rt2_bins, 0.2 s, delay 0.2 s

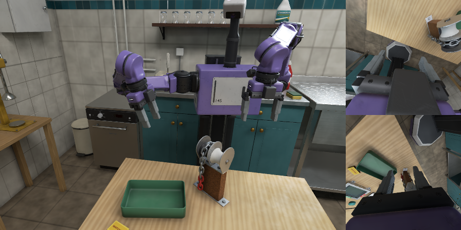R 446 -381 236, -2 30 -95, -83 52 19, 51. L 489 -9 270, 0 0 -100, 0 -100 0, 94. Camera 1125 -317 546, -92 2 -39, 2 100 1

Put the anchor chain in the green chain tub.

0 142 140 123 136 124 154 116 128 128 128 128 128 128 0
